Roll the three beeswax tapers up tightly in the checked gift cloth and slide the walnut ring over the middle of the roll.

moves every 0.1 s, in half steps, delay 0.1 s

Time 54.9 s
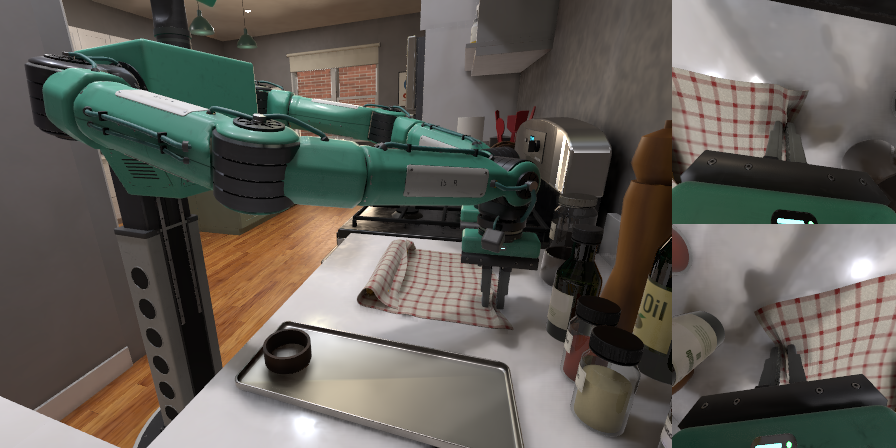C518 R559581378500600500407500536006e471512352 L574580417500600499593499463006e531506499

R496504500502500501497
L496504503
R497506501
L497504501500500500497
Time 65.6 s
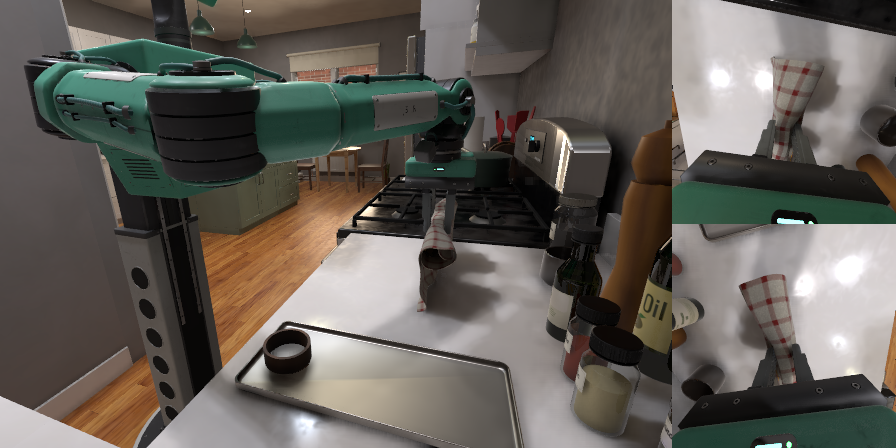C518 R537553393500600500407500536024e463501337 L547552418500600499593500464024e534492512

R426558528 L422556530e497528523
R428554527 L427554530e497524519
R436546524 L436546526
R448536519 L446536522
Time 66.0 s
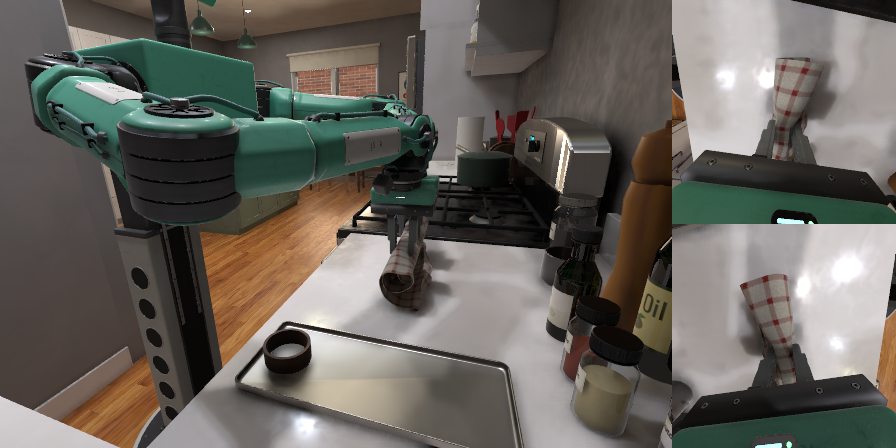C518 R523565399500600500407500536024e457509332 L532564424500600499593500464024e533498517

R460528513e489512495 L455526518
R473522509 L470522512
R481520506 L480520508
R490518502 L488518505
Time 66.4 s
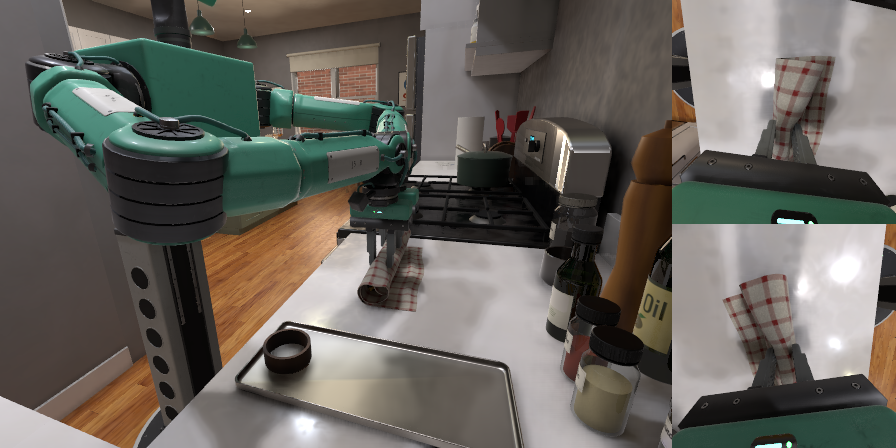C518 R514572402500600500407500536024e455512331 L524570427500600499593500464024e533501520

R496514500500502500511 L492514503500502500511
L494508504
hold
R496500503
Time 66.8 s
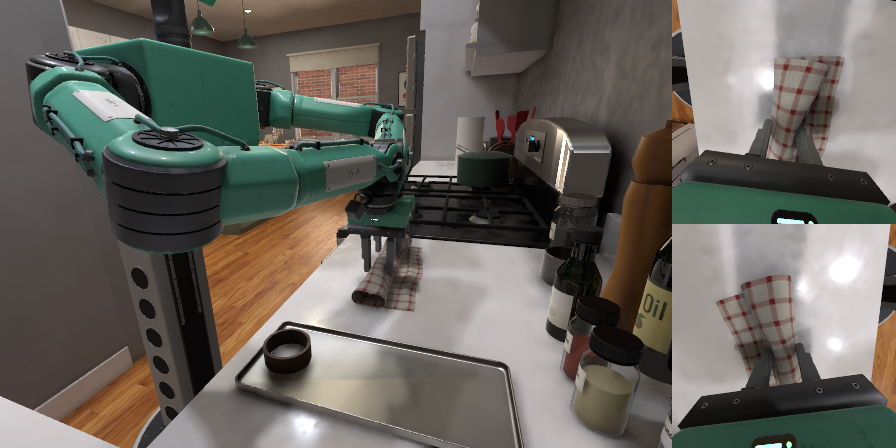C518 R513575402500600500407500536035e454514331 L522574428500600500593500464035e532503520

hold
hold
hold
hold
R497476501500500500506 L498478499500500500506
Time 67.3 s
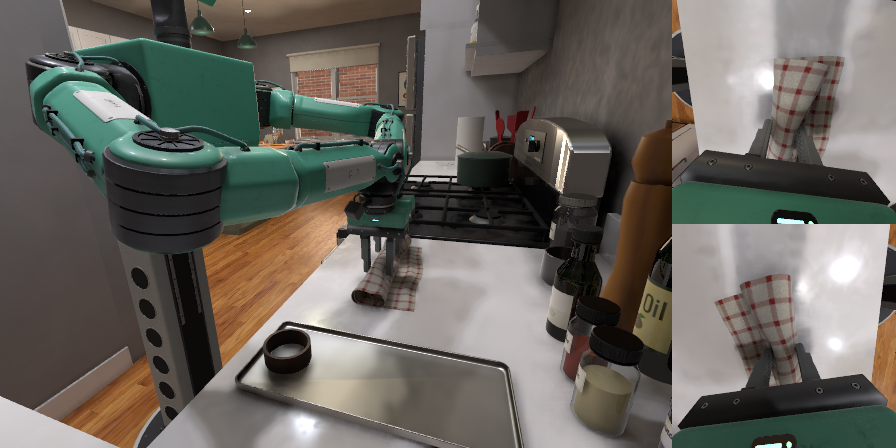C518 R513575403500600500407500536035e454514331 L522574428500600500593500463035e532503520

R501456498 L503456499
R513446482500500500494 L523446503
R525452463 L545452509500500500494
R538466443500500500494 L565468513
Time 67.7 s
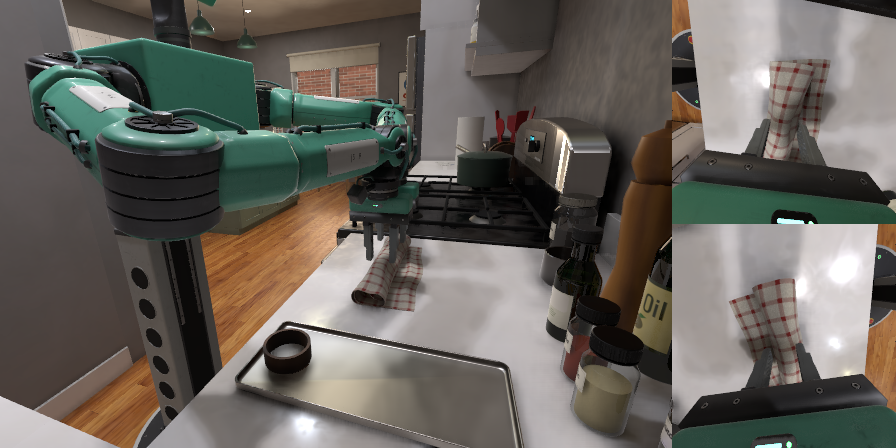C518 R515567400500600501407499536035e455511330 L526565428500600499593500463041e533500521

R540484433 L572484516500500500494
R529494452498500499497 L550494512500500500494
R511496479 L521496506500500500495
hold
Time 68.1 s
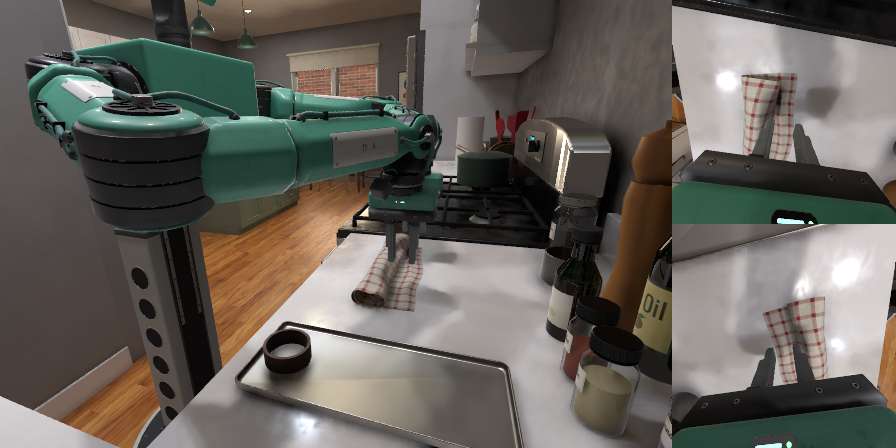C518 R523564389499600500407499536026e453507327 L538562431499600499593501463026e533497524

R497498501 L499498502501500498500
hold
hold
R504530497 L496530498e500510491
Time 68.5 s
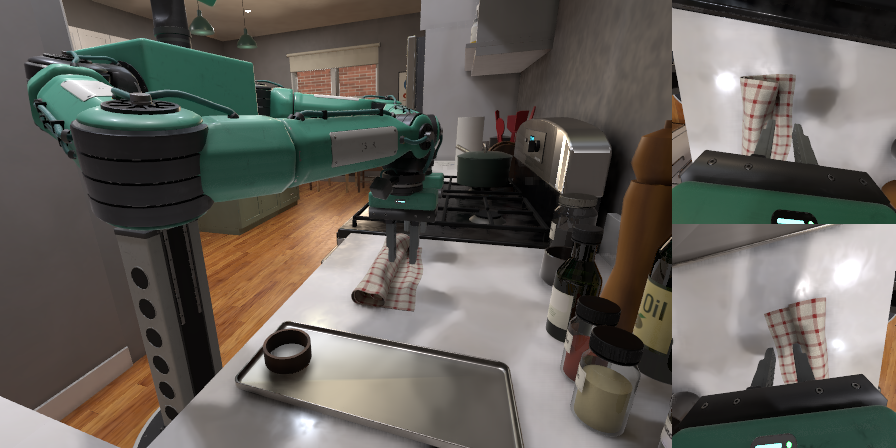C518 R522564389500600500407500536026e453507327 L539562431500600500593500463026e533497524

R508560497500500500497 L493560496500500500497
R508568497e503530513 L493566496
R505554498e502520510 L497552496
R500538500e501516507 L496540500
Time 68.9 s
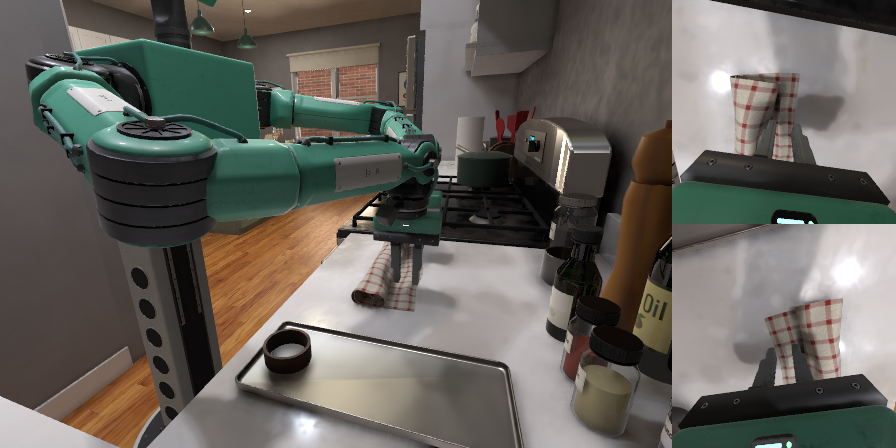C518 R524576388499600500407500536023e453512329 L538575430499600500593501463023e532503522

R497528501 L496528500
R497514501 L497514501
hold
hold
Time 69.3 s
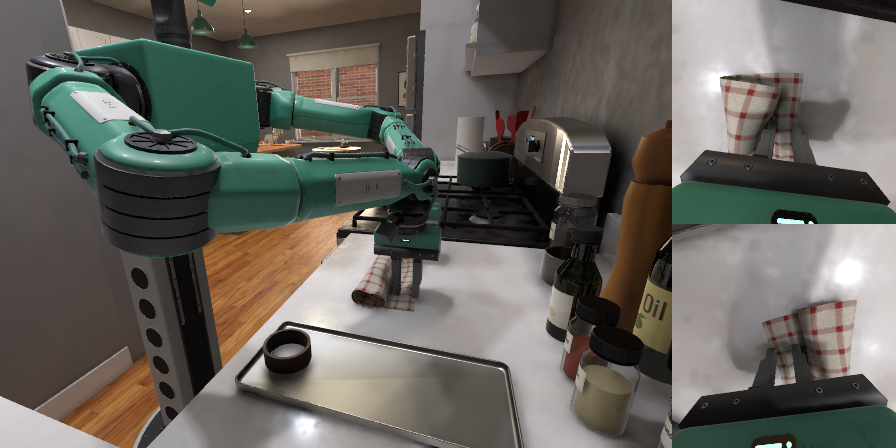C518 R524580388500600500407500536023e453514330 L538579430500600500593500463023e532505522

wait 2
R498498499 L497498501
R498502499 L497502501
R497504501 L497504501
R497506501 L497504501
R496506503 L496506503
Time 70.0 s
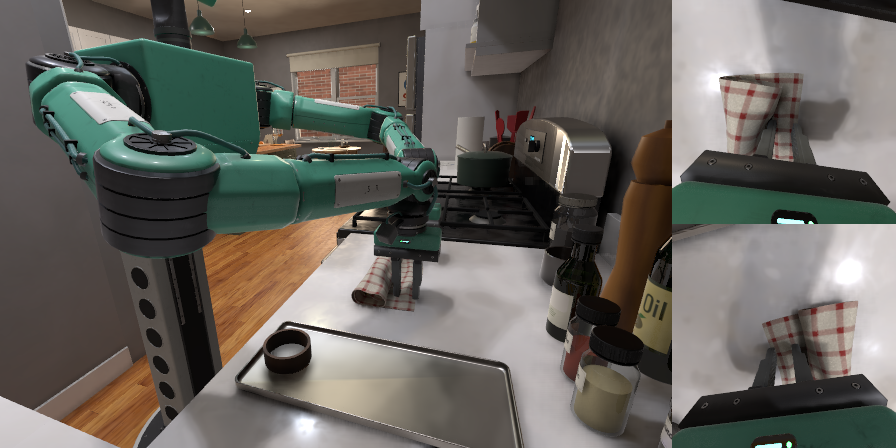C518 R524581388500600500407500536023e453515330 L538579430500600500593500463023e532505522

R492506503 L492506503
R489506504500500500493 L488504505500500500493
R487506504 L486506506
R487506504 L488504505500500500494
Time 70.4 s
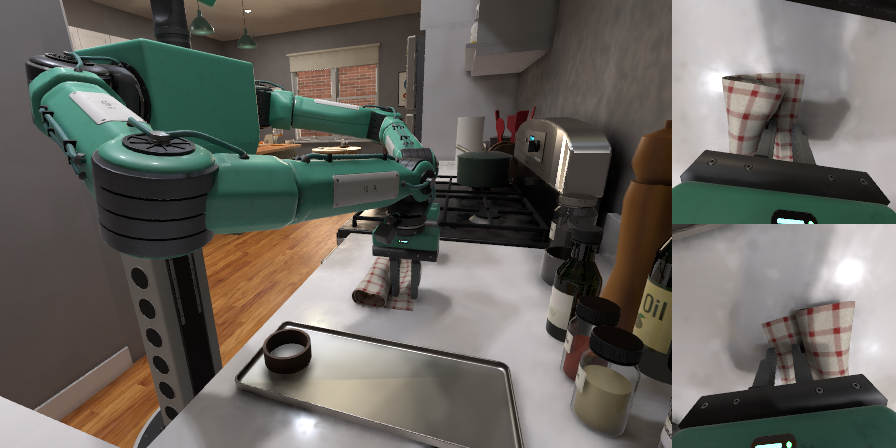C518 R524581389500600500407500536023e453515330 L537579430500600500593500463016e532505522

R487504504502500501494 L488504505
R489506504 L489504504502500501497
R495506502500500500497 L492506503
R495504502 L495506502500500500497
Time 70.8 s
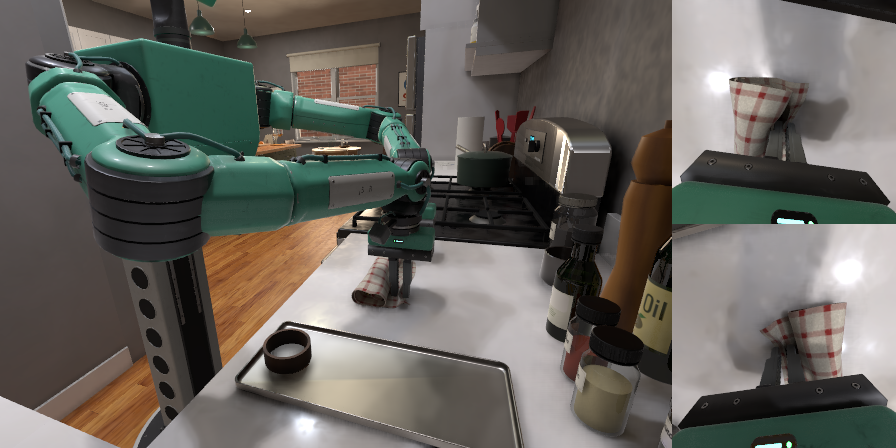C518 R522581389500600500407500536010e452515329 L535579431500600500593500463006e532505523

R496504500500500500497
L496504503
R497506501
L497504501502500501497
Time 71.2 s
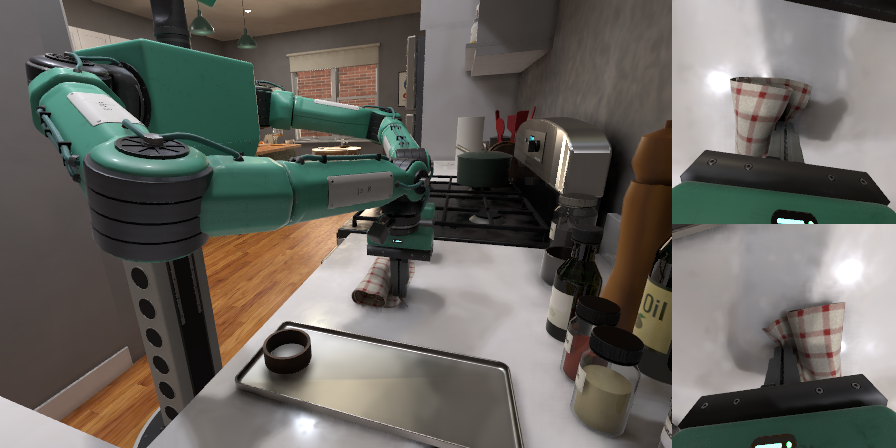C518 R521581390500600500407500536002e451515329 L535579431500600499593499463002e532505523

L497506501
R497506501499500502504
L496506503500500500504
hold
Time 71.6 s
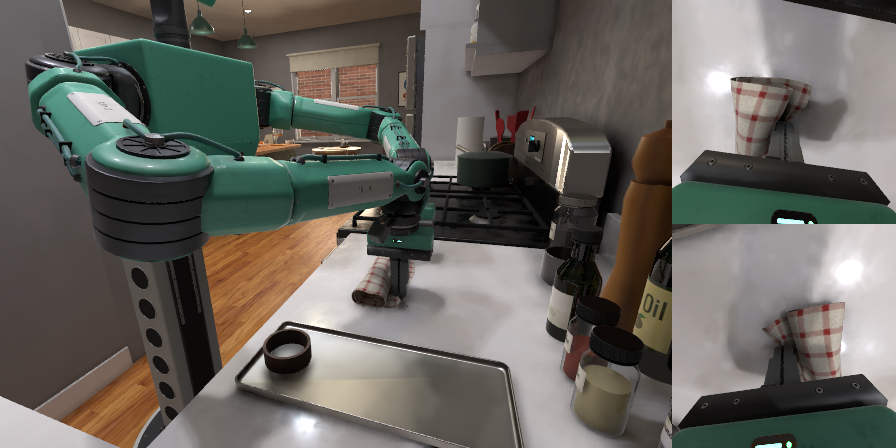C518 R521581390500600500407500537002e452515329 L535579431500600499593499463002e532505523

hold
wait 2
R493494501 L494496504
R487484503 L491486504
R484474505 L489480504
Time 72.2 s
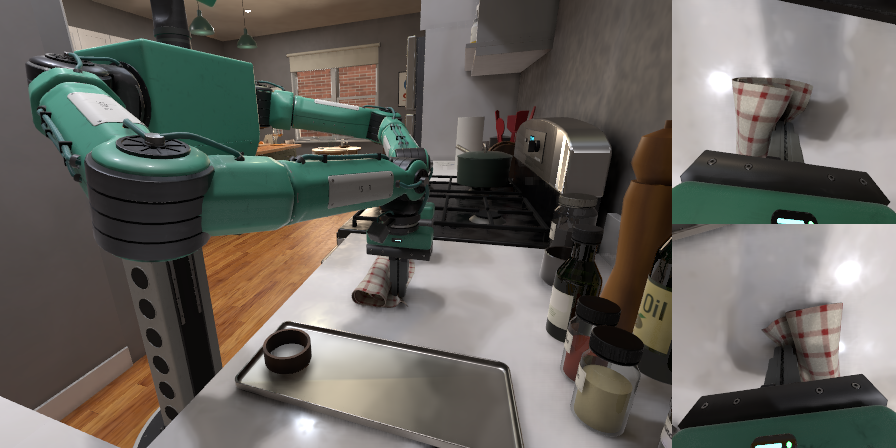C518 R521580390500600500407500536002e452515329 L534579432500600500593500463002e532505523

R483472507 L489480504
R480472508 L489482504
R479472507 L488482505
R479470507 L483480507
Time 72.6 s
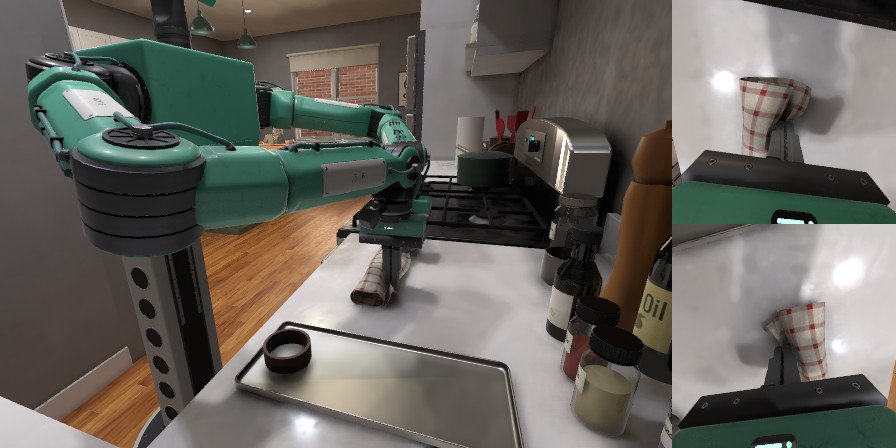C518 R517575391500600500407500537002e451513327 L533575432500600500593500463002e532504524

R478470509 L479476507
R477472511498500495500 L478472509497500496500
R475474510496500489500 L477472511496500491500
R475476510496500487500 L475474510496500487500
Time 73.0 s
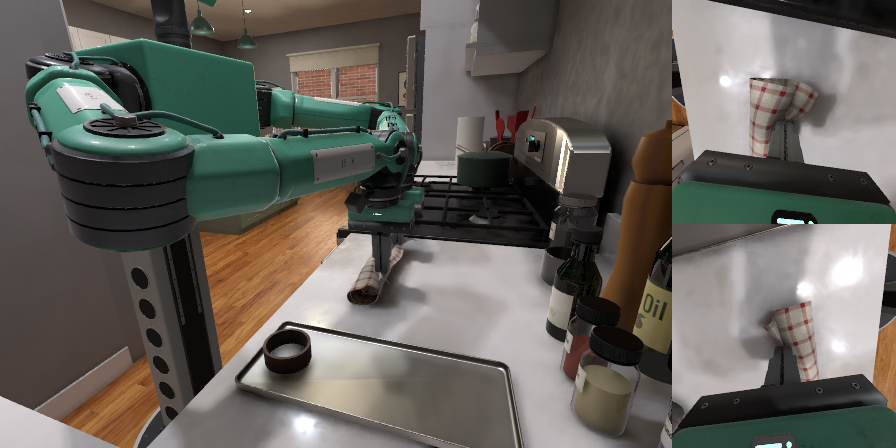C518 R513569393503600499407503537002e449511325 L529570434502600498593497463002e532502527

R475476510495500488500 L475478510496502487500
R473480509495500488500 L472480511495502488500
R472484511495500488500 L472484511496500489500
R467492512496500489500 L470490512496500489500
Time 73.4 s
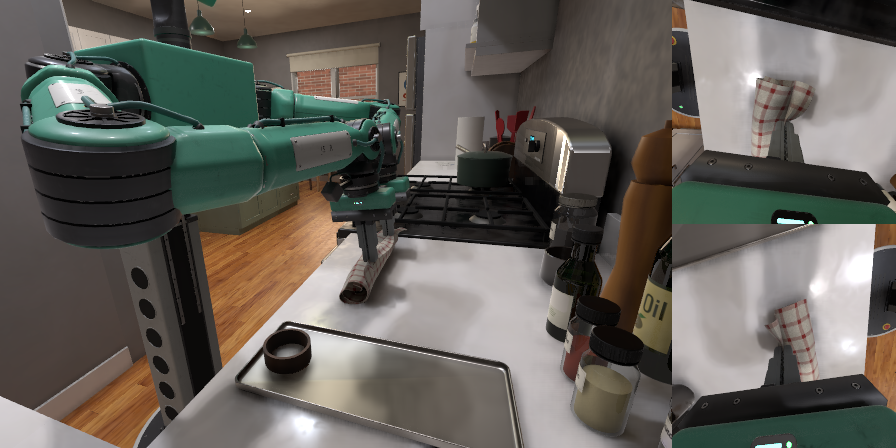C518 R508565395512599495408513536002e447509323 L523565436512599495592487463002e532500530

R466498514496500489500 L470498512496500489500e500496504
R467506512496500491500e494502495 L472504511496500491500
R470510512496500494500 L476504508497500492500
R472514511498500495500 L480506508496500494500
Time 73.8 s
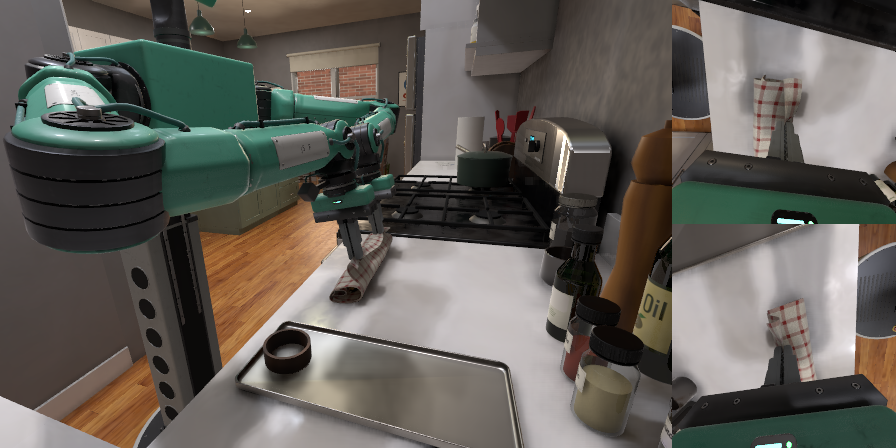C518 R501565397519598492409521536002e445510321 L518565438519598492591480464002e532499532

R475516510498500495500 L480506508498500495500
R476516508498500495500 L480506508498500495500
R478514509498500495512 L481506506498500495512
R486508506 L489504504
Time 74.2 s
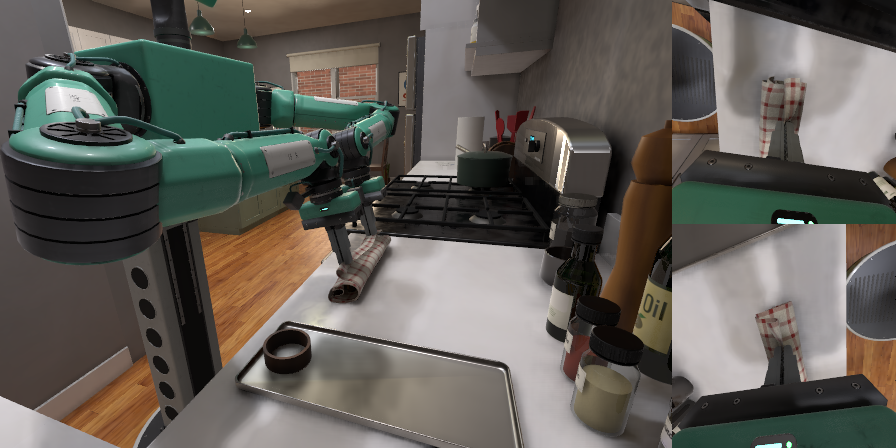C518 R496569399524597491410525536014e443513321 L514567440523597490590475464012e531501532

L495500502
R497498501
hold
hold
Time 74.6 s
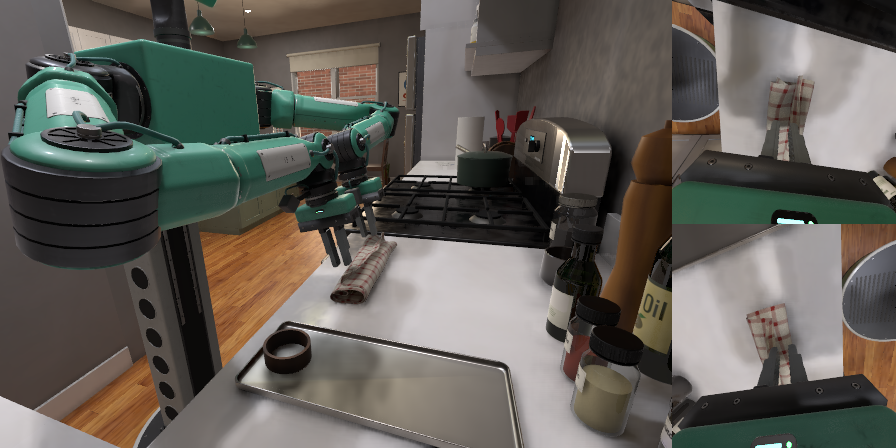C518 R495569400524597491410526535014e443513321 L513567440524597490590475464014e531501532

hold
hold
R478496509508500520504 L475496510508500520505
R463486515513500536540 L458488517515500537540
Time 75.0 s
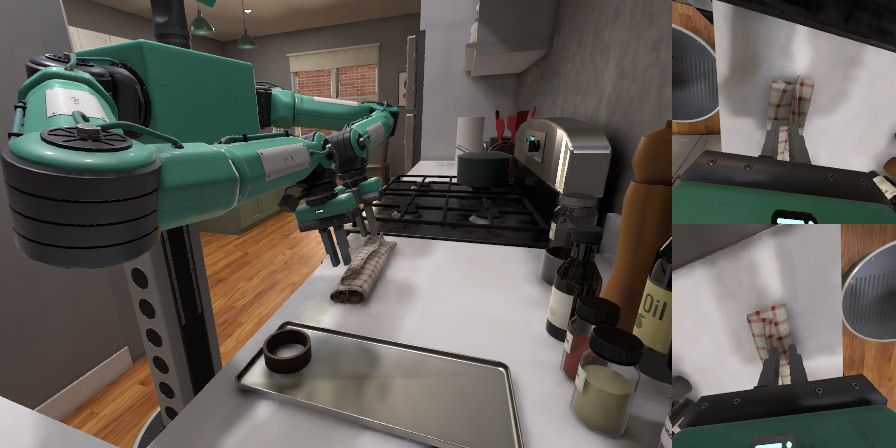C518 R495569400522597491410524536014e443513321 L513567440522597491590476464014e531501532

R480466512511500528538 L469466509512500529540
R511450505506498514540 L495452497504500513540
R542458501504500509528 L522460479503500508540
R559476503504500509500 L539478466504500511540
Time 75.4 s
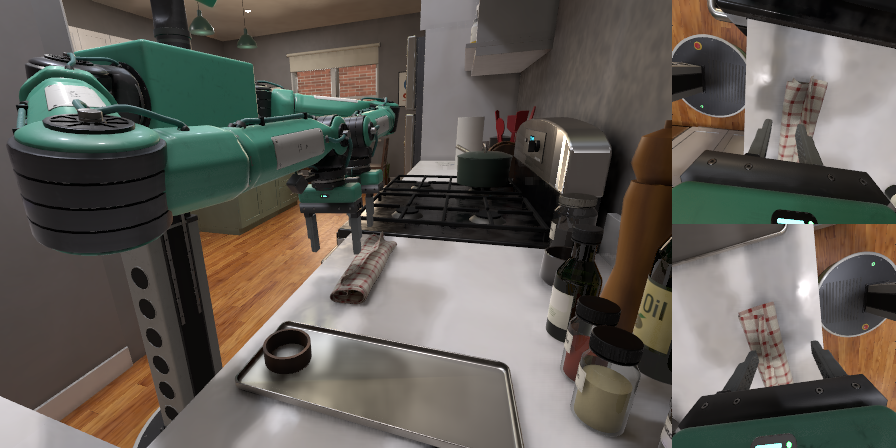C518 R495561402504600499407504536084e447509322 L510560440504600498593496463054e532497531

R546492503503500508500 L532492471503500508530
R520498501 L515496488
R502498501 L501496498500500500500
hold
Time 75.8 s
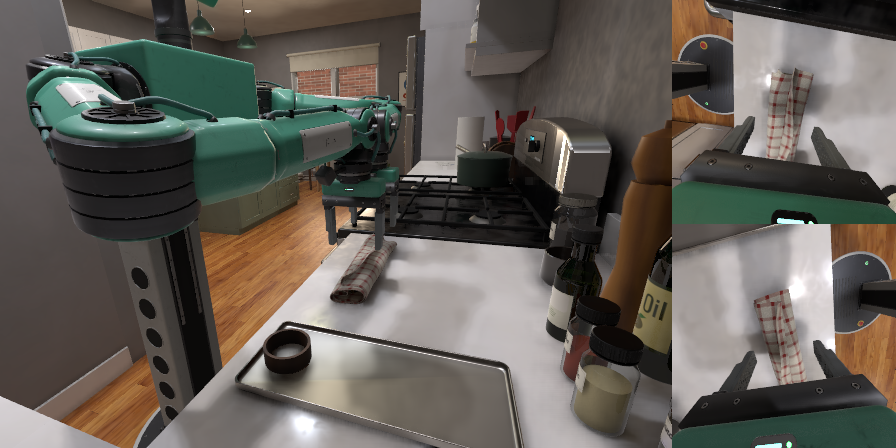C518 R502560402499600500407499537084e450509325 L515559436499600499593500463084e532497528

hold
hold
hold
R497498501
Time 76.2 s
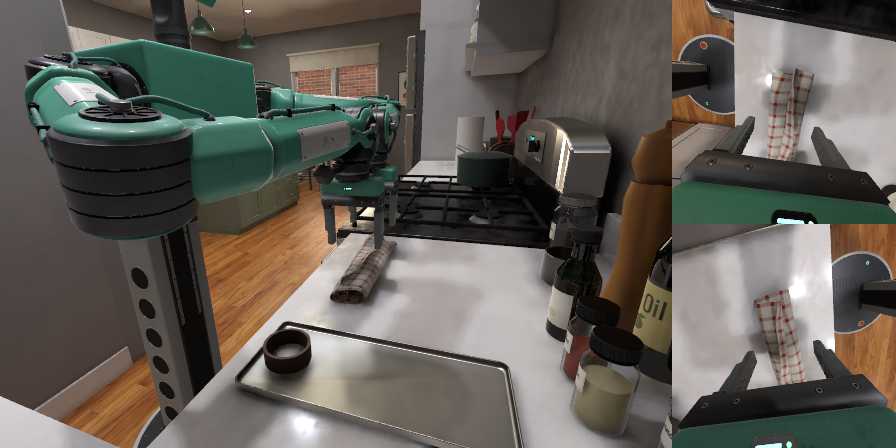C518 R502560402500600500407500537084e450509325 L514558436499600500593500463084e532497528

hold
hold
hold
R530518493500500500493 L525518481500500500493e502502483
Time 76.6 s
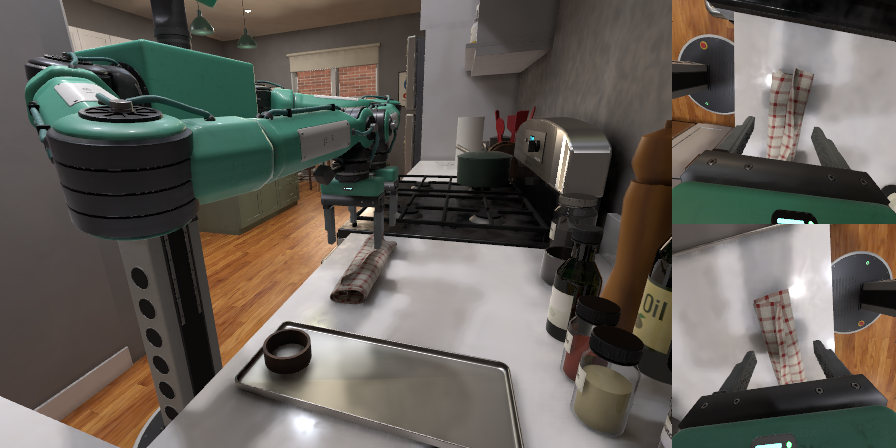C518 R501560402500600500407500537084e450509325 L514558436499600499593500463084e532497528

R559536485 L549536464
R563546482500500500493 L552546463500500500493
R547544488 L539546472
R521538495 L515538488
